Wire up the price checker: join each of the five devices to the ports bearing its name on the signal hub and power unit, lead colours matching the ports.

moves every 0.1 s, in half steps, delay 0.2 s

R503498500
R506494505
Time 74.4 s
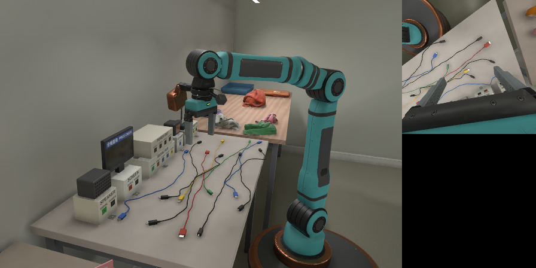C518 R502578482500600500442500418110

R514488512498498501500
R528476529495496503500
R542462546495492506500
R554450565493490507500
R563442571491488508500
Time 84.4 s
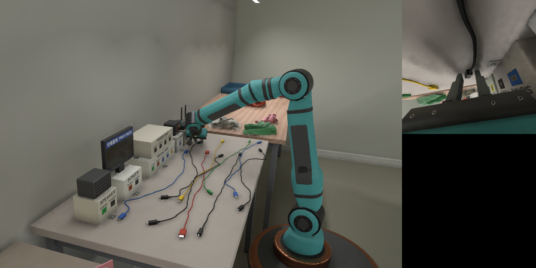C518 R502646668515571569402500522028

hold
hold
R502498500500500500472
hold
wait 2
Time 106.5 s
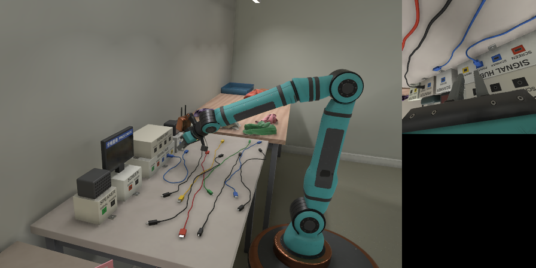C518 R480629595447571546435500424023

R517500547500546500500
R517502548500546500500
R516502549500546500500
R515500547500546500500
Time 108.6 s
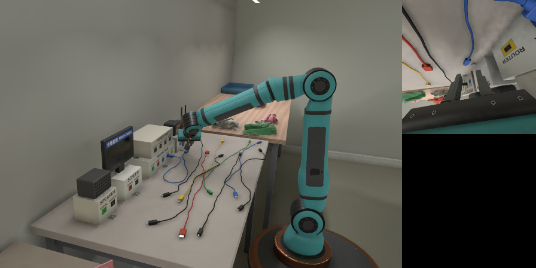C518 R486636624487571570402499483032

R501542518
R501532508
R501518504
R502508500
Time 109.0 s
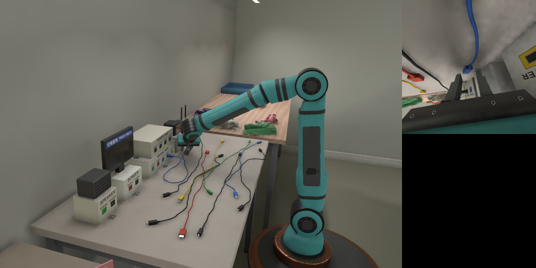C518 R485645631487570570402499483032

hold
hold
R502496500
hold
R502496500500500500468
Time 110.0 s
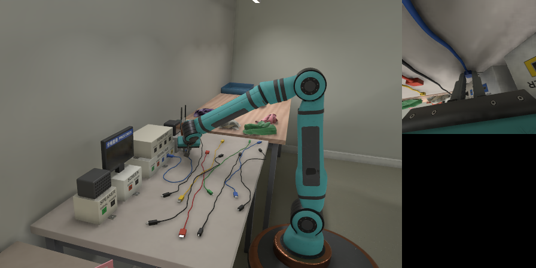C518 R485646631487570570402499483015

R503464496500492500500
R501444494500482500500
R505434497500470500500
R509436504500462500500
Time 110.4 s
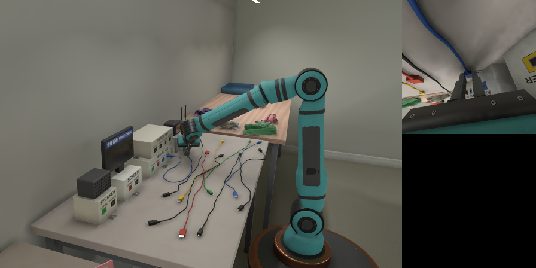C518 R485644631486570570402500481015

R517448515499458502500
R526464530499454502500
R534480543500454500500
R543492553500454500500
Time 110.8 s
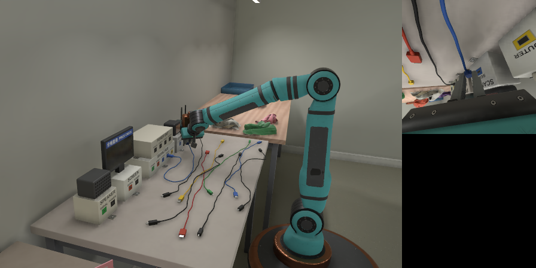C518 R486634631472571565408500461015

R544500555500456500500
R540500550502462501500
R536502545502468501500
R532500540501470501500
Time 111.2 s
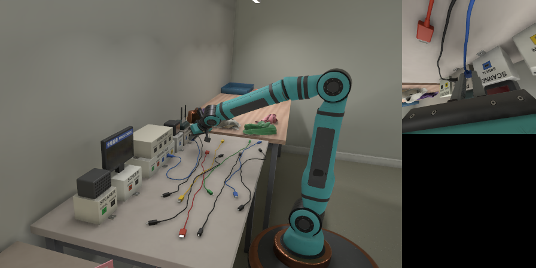C518 R492632640455571554422500437015

R528500537500472500500
R527502535501472499500
R523502533502472499500
R517506535502470499500
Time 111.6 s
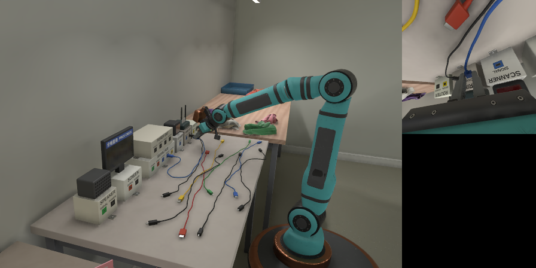C518 R498632647445571545436499423015

R510508535500466500500
R496512531501464502500
R479516524501464502500
R464518518501468502500
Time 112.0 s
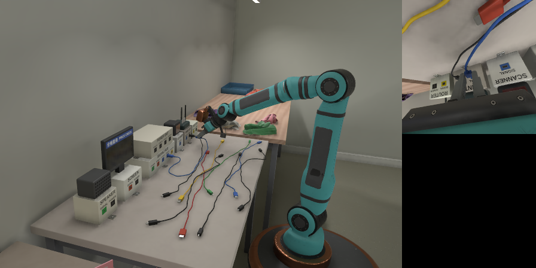C518 R501634654439571535451500413015

R456516514500474500500
R459510511500482500500
R468504506
R482500503
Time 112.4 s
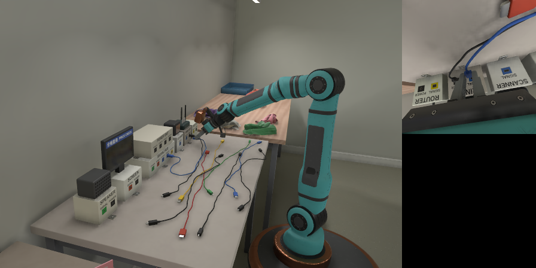C518 R496637658433571522469500405015

R492498500
hold
hold
hold
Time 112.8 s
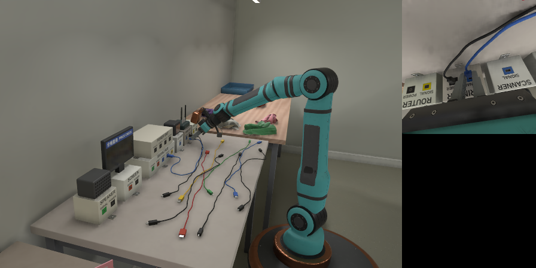C518 R492638659432571519473500404015

hold
hold
R501498498
R501498496
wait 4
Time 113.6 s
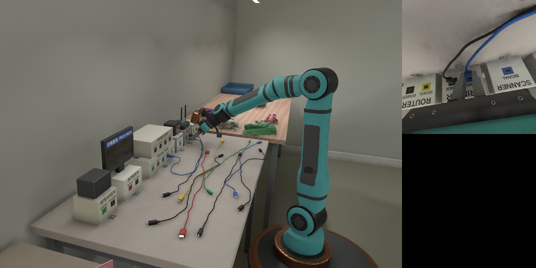C518 R492638659432571519472500404015

R498496501500502500500
R496494501
R492494502500504500500
R490496503500502500500
R488496502
R488496502
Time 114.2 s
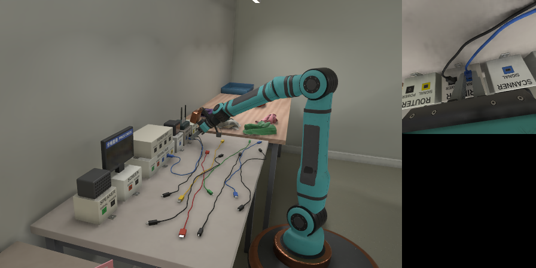C518 R491638659432571520471500404015

R488496502
R489496503
R485496505
R483496505
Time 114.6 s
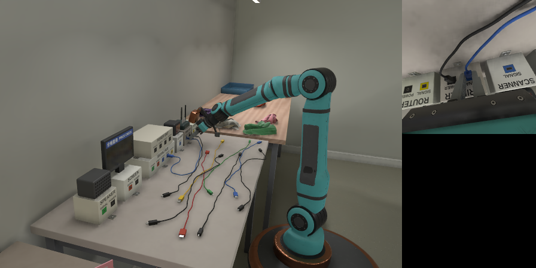C518 R489638659433571520471500404015

R480498504
R478498504
R480498504
R480496504
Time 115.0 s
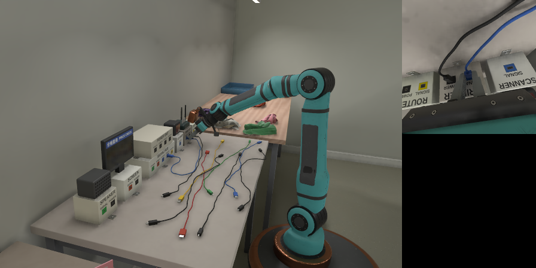C518 R488638660433572520471500404015

R499498498500500500500
R499498498501500504500
hold
hold
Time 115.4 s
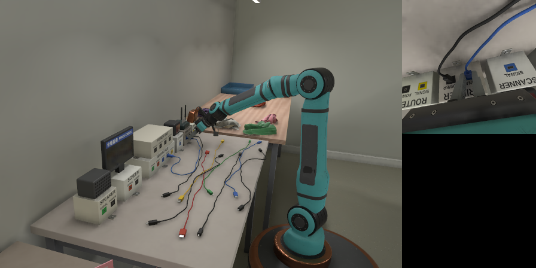C518 R488638660434573520471500404015

hold
hold
R499496498
R501496498
R501496498501500502500
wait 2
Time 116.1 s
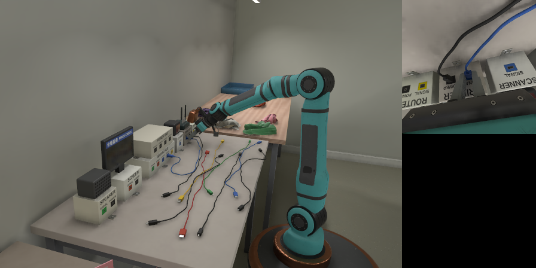C518 R488638660433571520471500404015

hold
R501496497501500502510
R501496497501500502508
hold
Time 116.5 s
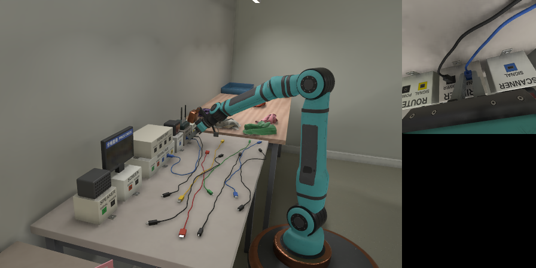C518 R488638660433571521471500404015

hold
R505494496
R513484494500498500500
R528468489502494499500
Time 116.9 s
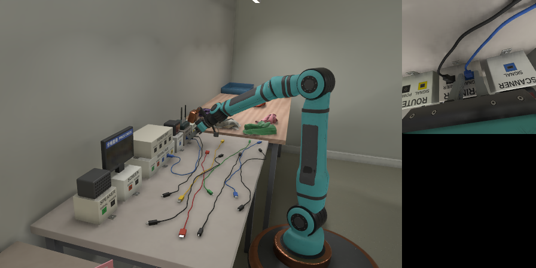C518 R488638660432571521471500404023

R549450483502488499500
R558442462500478500500
R551450430500468500500
R532468400500460500500
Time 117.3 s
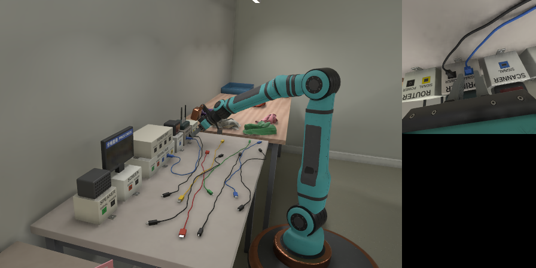C518 R493632658431571518475500403023

R512484378500458500500
R500496367500458498500
R493500362500458500500
R491502362500458500500
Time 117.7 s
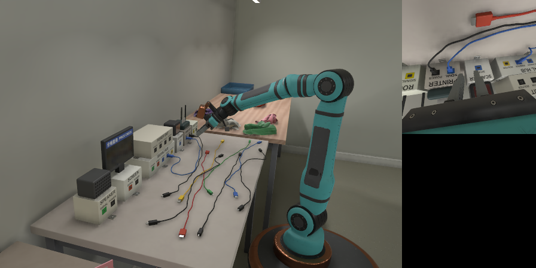C518 R498627641429570502498501400023

R490502363498458500500
R492502362498460500500
R491502362498460500500
R491502361498460499500
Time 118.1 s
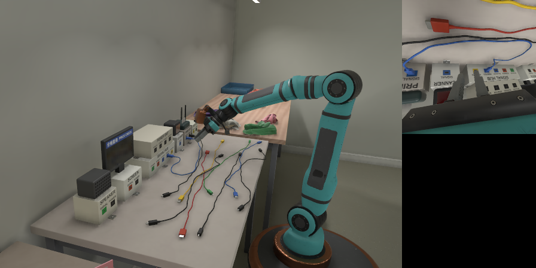C518 R497627617431571485523501403023

R492504363498458499500
R492502363500458500500
R493502364500458500500
R493502364500458500500
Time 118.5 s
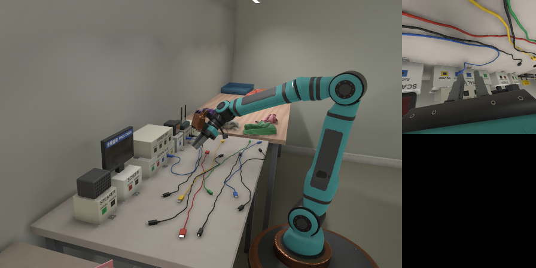C518 R495628593437571469545501411023

R492502363497460501500
R493502364497460500500
R492502364497460500500
R493502366499458499500
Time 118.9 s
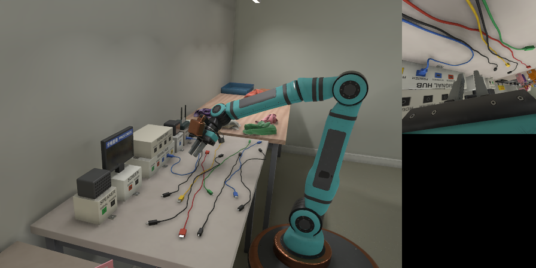C518 R494628569446571455566501425023

R493502365499460499500
R492502366500460500500
R493502366498460501500
R493502373498462501500
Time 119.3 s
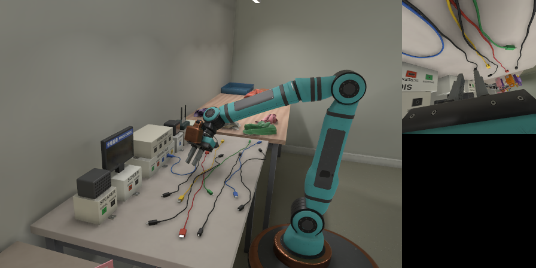C518 R492629545460571443582501443023

R496502387497466499500
R496500411497472499500
R497500438497480499500
R498500462
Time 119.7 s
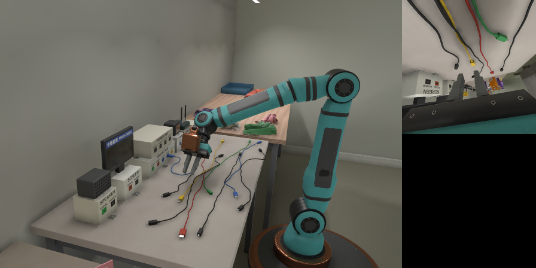C518 R491630524473571435593501462023

R500498481500496500500
hold
hold
hold
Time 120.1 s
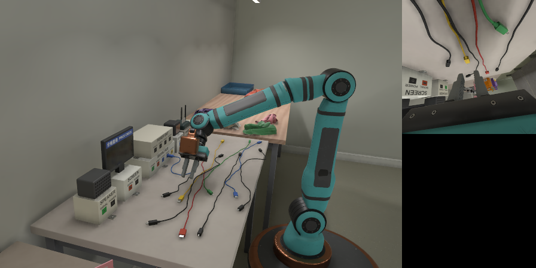C518 R491630518478571433595500468023

hold
hold
R503498501
hold
hold
R503498501
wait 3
R497508492500498500503
R492520482
R484542465498498501500
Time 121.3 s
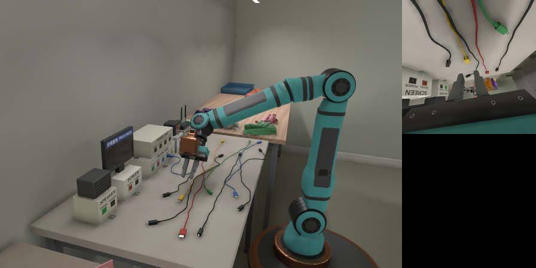C518 R491630518478571433595500468023

R479558454
R480564456
R486558464
R493544479
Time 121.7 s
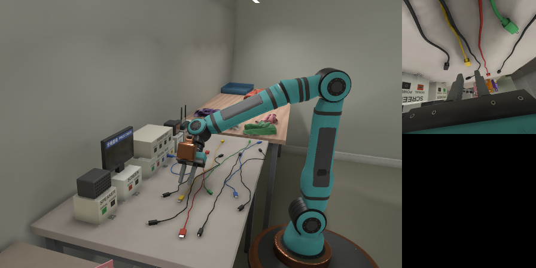C518 R488636513478571433595500469026

R498528488
R501514496
hold
hold
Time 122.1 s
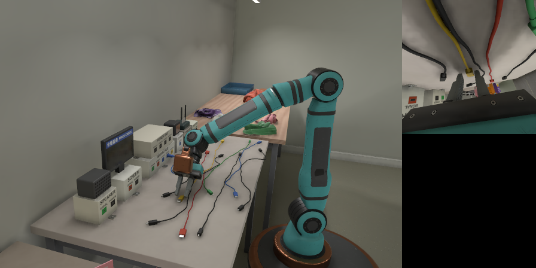C518 R486645508478571433595500470026

hold
R503496501500498500474
hold
hold
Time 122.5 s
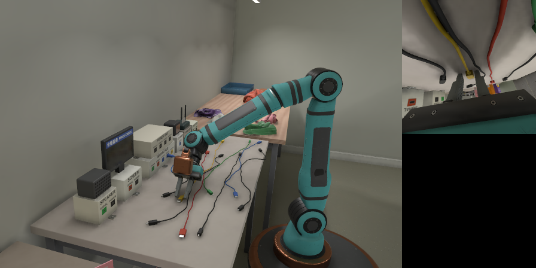C518 R486646508478571433595500469025

R502498499
R502492499
R503482501
R503460503500506500500
R504434505500512500500
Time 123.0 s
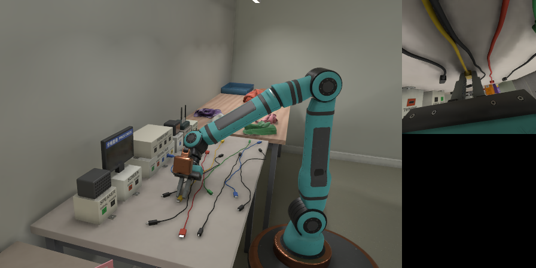C518 R486646508479571432595500470014

R504410507501522502500
R503398514501532502500
R503406529501540502500
R503428551498544501500
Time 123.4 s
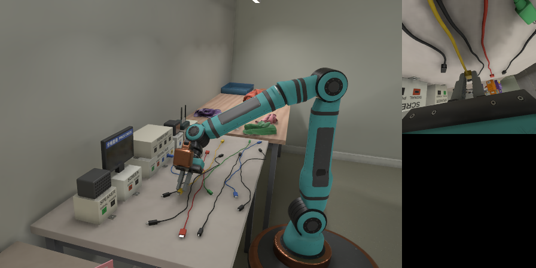C518 R486637508475571434593500464014

R503458575498544501500
R504486598498544501500
R506504611500544500500
R503512618503544500500
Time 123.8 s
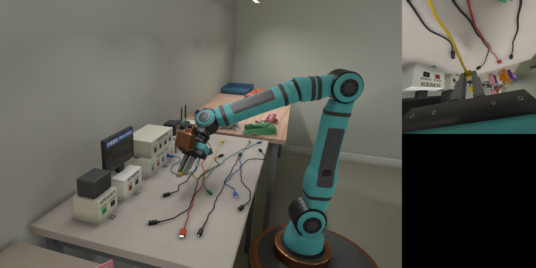C518 R486623516459570442582500442014

R506516620503544500500
R504516622503546500500
R505516623502546501500
R505518621502546501500
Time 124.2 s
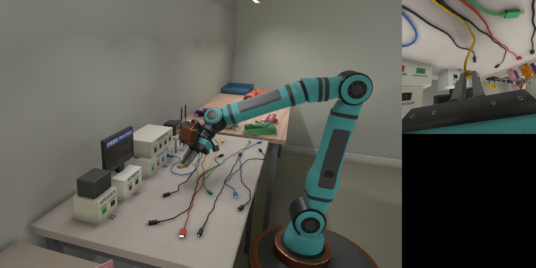C518 R486625536445570455563500423014

R505518622502544501500
R504516622501544498500
R505516622501546498500
R505516623503546499500
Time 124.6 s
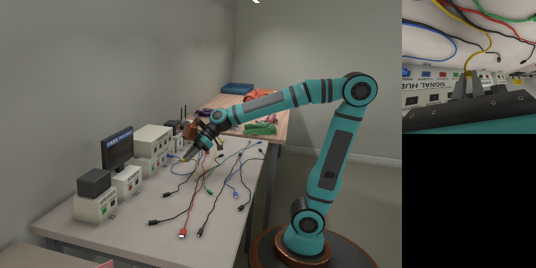C518 R487628558435570471540500408014

R507516623502546501500
R505516622502544500500
R502518619502544500500
R496520612502544500500
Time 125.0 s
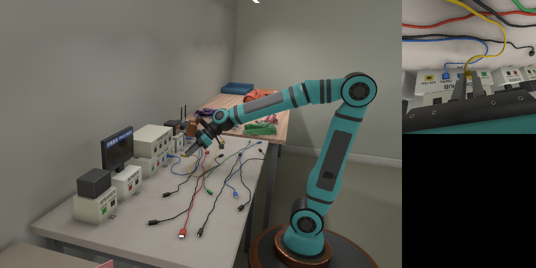C518 R487631580430570490514499401014

R483524596502542500500
R468528572502538500500
R456528548502530500500
R448524528502522500500
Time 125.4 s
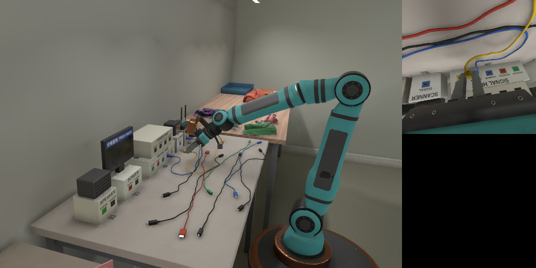C518 R487634599429570508487499401014

R455514517500514500500
R467506509
R483500505
R492498502
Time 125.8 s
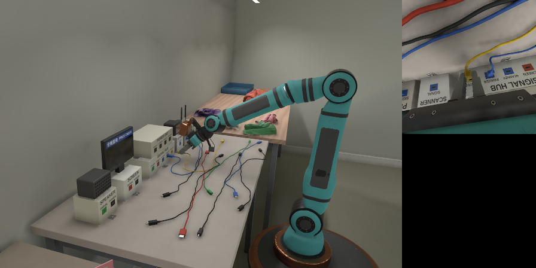C518 R478639606432571520472500404014

hold
hold
R502498499
hold
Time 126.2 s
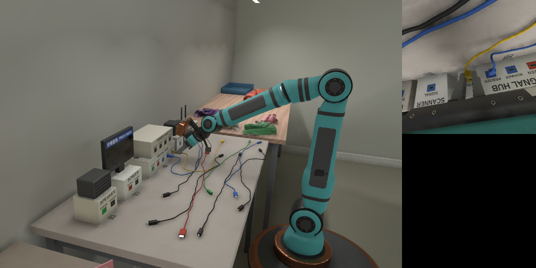C518 R476639607432571520471500404014

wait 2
R498498501
R494498502
R490498503
R490498503
R490498503
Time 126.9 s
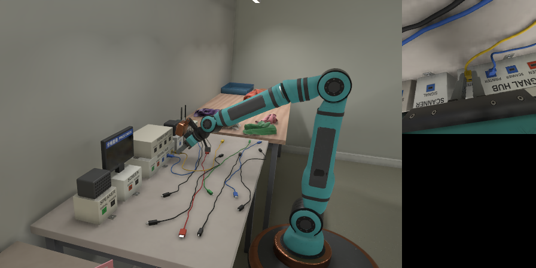C518 R475639607432571520471500404014

R490496503
R489498503
R487498504
R485498505
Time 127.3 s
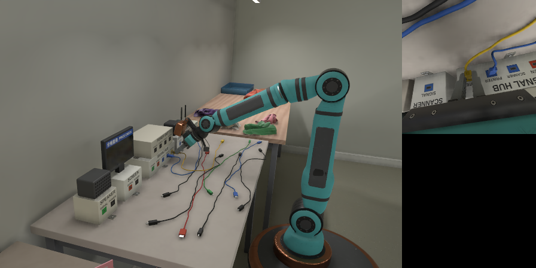C518 R473639608432571520471500404014

R487498504
R483498505
R481498506
R483498505
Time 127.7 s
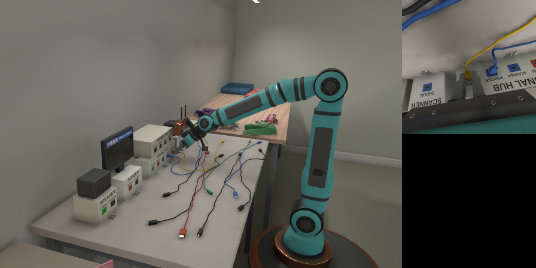C518 R472639608433571520472500404014

R502498499501500502500
hold
hold
hold
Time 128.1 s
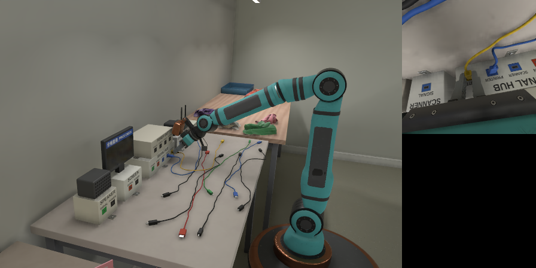C518 R471639608433571520471499404014

hold
hold
R502498499502500501500
R504498499
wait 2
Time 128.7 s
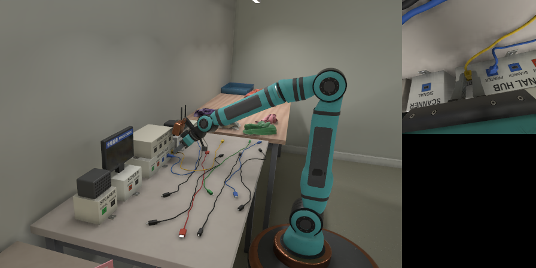C518 R471639608432571520471500404014

R504498499500500500511
hold
R504496499
hold
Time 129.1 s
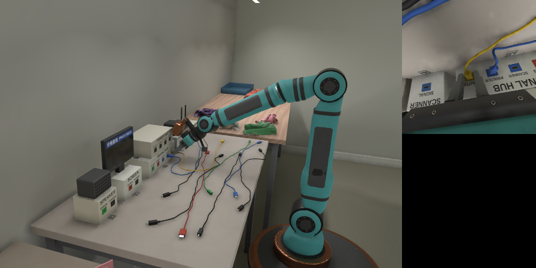C518 R472640608432570521471500404025

R504496499
R510488497
R519476494500502500500
R536458489500512500500
R554448486498524501500
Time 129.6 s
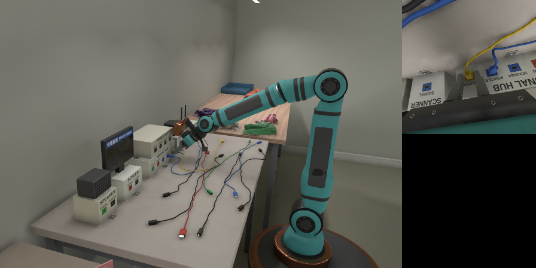C518 R472639608432570521471500404025

R561450495500534500500
R563460509500540500500
R558474529500544500500
R558484545500546500500
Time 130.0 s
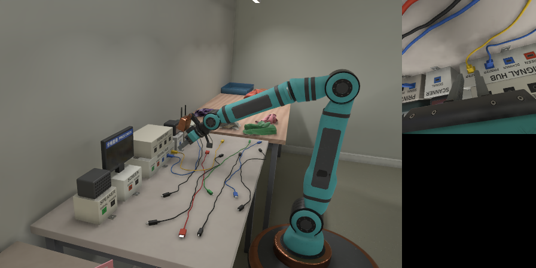C518 R480632606435571528461500408025

R559490556500546500500
R558494562500544500500
R558498566500544500500
R556500568501546499500
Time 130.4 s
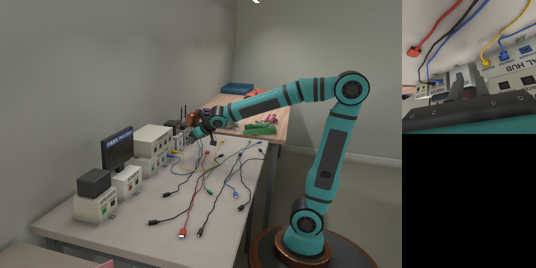C518 R490628613444571544438500422025

R556500568501546499500
R556500567501546498500
R558500567500546500500
R557500567500546500500
